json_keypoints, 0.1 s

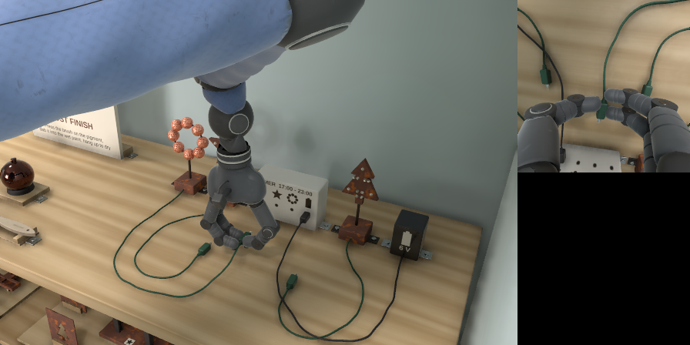R 781 -10 37, 4 -6 -100, -51 86 -7, 4, tips 0 -16 158, 15 10 159, -15 13 160. Base. Camera 349 -681 646, 50 71 -49, 82 -57 1
{"arm": {"points": [775.9, -2.9, 156.4, 786.8, -20.2, 37.5, 774.4, 0.5, 35.8], "thumb": [0.0, -15.5, 157.6], "index": [15.2, 9.9, 158.9], "middle": [-15.2, 12.6, 159.9]}, "base": [0.0, 0.0, 0.000]}

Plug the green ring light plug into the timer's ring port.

{"arm": {"points": [802.6, 21.1, 168.1, 819.7, -11.5, 53.4, 809.4, 5.1, 48.9], "thumb": [0.0, -3.0, 151.1], "index": [15.2, 0.9, 154.4], "middle": [-15.2, 0.6, 154.3]}, "base": [-0.1, -0.1, 0.000]}
